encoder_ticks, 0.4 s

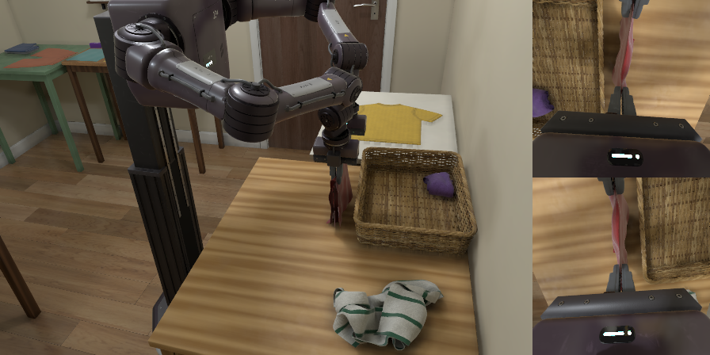R joints 76 23 -93 90 -74 -10 65, 462 -26 168, 0 13 -99, 100 0 0, 3. L joints 85 34 -105 97 -66 -3 63, 463 99 169, 0 -13 -99, -100 -1 0, 3. Torso joints 824. Base. Camera 620 -1000 820, -29 79 -54, 95 30 -8
2913,2308,991,3070,1201,1936,2787,3,3013,2435,857,3157,1296,2011,2766,3,824,0,0,2048

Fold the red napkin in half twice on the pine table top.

2913,2308,991,3070,1201,1936,2786,6,3013,2436,857,3160,1295,2010,2768,1,824,0,0,2048
